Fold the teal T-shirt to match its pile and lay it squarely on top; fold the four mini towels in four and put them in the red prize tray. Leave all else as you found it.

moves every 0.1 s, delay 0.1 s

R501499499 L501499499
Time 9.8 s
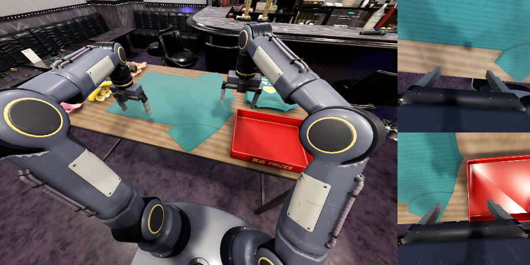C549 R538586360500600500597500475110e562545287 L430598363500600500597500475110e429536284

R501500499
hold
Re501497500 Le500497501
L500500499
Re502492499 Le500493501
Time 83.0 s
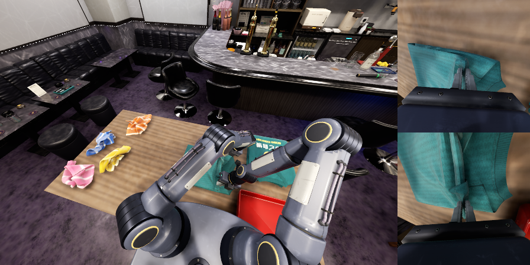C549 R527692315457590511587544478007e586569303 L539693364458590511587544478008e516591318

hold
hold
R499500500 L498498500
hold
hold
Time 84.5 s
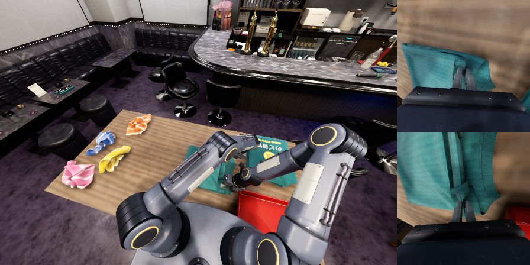C549 R533697314457590511587544479007e592574302 L546697362457589511587545478008e519600317

R501500499500500499515 L501500499500500500514
R499499500 L500498500
R499497500500500500533 L499497500500500499533
L499496499
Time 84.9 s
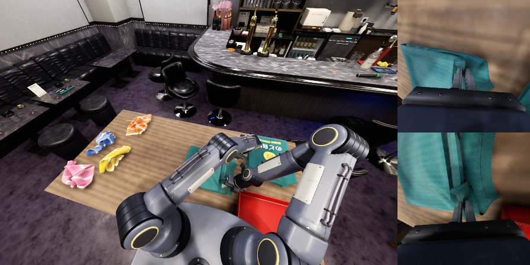C549 R535697313458590510587544479007e593574302 L547698362457589510587545478008e520601316

R500497499 L499497499500500500500
R500497499 L500498499
R501498499 L501498499
R504498498 L504498498
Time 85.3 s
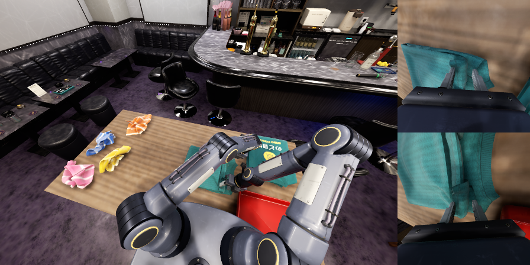C549 R535696313457590511587544479040e594573301 L547697362457590510587544478041e520600316

R507498497 L507498497
R510498496 L510498496
R512498496 L512497496
R514497496 L514497495
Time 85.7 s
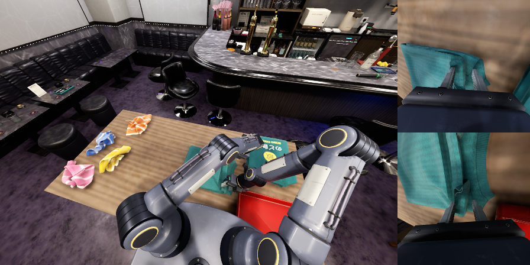C549 R538696313457590511587544479040e596573298 L550696361457590510587544478041e521602315

R515496495 L515496495
R516494495 L515494495
R515491495 L514490496
R514486496 L514485496
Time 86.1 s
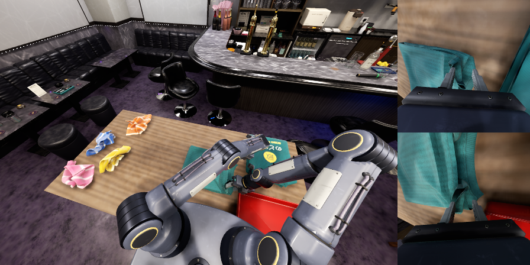C549 R544694311457590510587544479040e601571293 L557695359457590510587544478041e523608313

R513480496 L512480496
R508472498 L507473497
R502469499 L501469498
R498478500 L498477499
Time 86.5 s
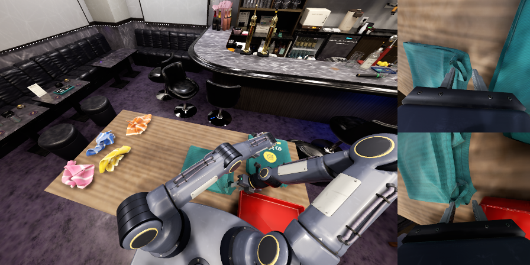C549 R549687310457590511587544479040e603564284 L562687358457590510587544478041e524609311

R499491499
hold
hold
hold
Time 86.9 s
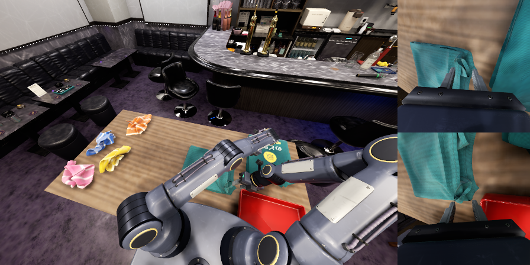C549 R550681310457590510587544479040e602559280 L562682358457590510587544478041e524605311

hold
R498499500
L498499499
hold
hold
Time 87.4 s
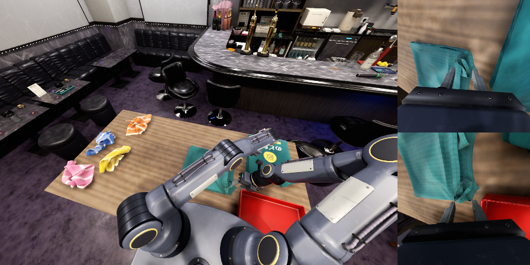C549 R549681310457590510587544479040e602559280 L562682358457590510587544478041e524604311

hold
R491499501499500497500 L491499502500500497500
R481499503499500494500 L482499505499500494500
R469499507498500491500 L469497509498500491500
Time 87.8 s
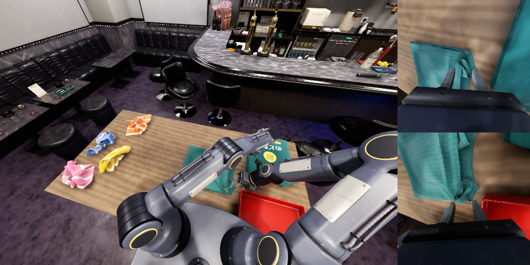C549 R547681311459591510588542478040e599558282 L559682359459591510588542478041e523602312

R462500508497500488500 L462498511497500488500
R459499510497500487500e416484524 L459498512497500487500
R458499510497500487497e414488514 L458499511496500487497
R459499509497500487497e416493505 L459499510496500487497
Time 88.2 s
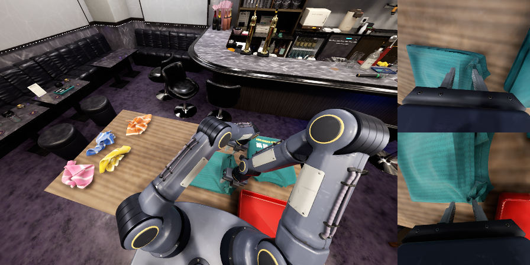C549 R533681314474596506594526477040e572551292 L546681363474596507594527477041e511582318

R458499509497500487500 L459499511497500487500
R458499509497500487500 L459499511497500487500
R458500509497500487500 L459499511497500487500
R457501510498500488500 L459500511497500488500
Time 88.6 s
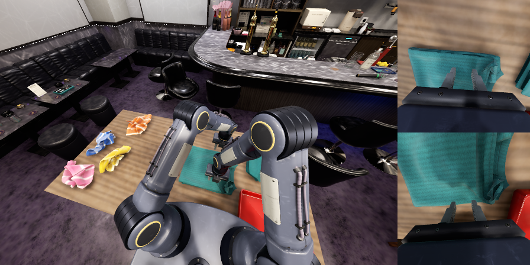C549 R517681318493600501597507476037e539550292 L529681368493600502597508476038e493571326

R458501510498500490500 L460501510498500490500
R458502509498500492500 L458503510498500492500
R458504509498500493500 L458504510498500493500
R459507509499499494500 L459506510498500493500
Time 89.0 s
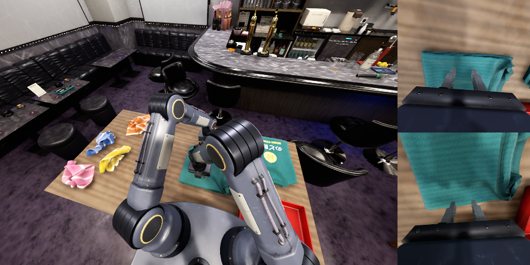C549 R500682322507600498597493475037e517555288 L512682373506600499597493476038e474567332

R459509510499499494500 L459508510498500493500
R460510509498500494500 L459509510498500494500
R460511509498500493500 L460511510498500494500e457514508
R460512509499500493500 L460512510499500493500
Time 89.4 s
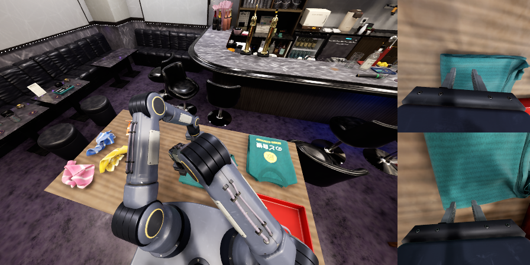C549 R483686326516599495596483476037e503566287 L496686377516599496596484476038e457570336

R462512509499500494500 L462512509499500493500
R468510507499500496500 L469510507499500495500
R477508505499500497500 L478507505499500497500
R488504502 L489504502
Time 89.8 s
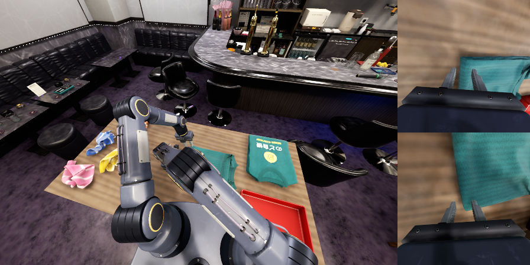C549 R469691330525597493594475476037e493581287 L482691381524597494594475476038e441576337

L496501500500500499500
hold
hold
hold
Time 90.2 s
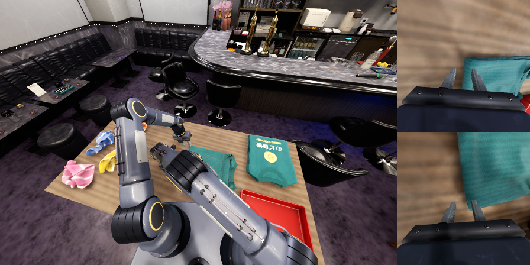C549 R467691330525596493594474477037e491585287 L479691381526596494593474476038e438578338

hold
R502499500 L502499499
L503499498
R502499499
hold
R501499499
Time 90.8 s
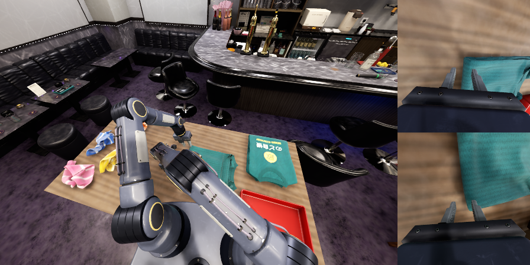C549 R467691331525597493594474477037e491585288 L480691381526596494594474476038e438577338

hold
R501500499 L501500499
R502503499 L502502499
R504506499 L504506499
R507510499 L505509499
R508512499 L506511498500500501500
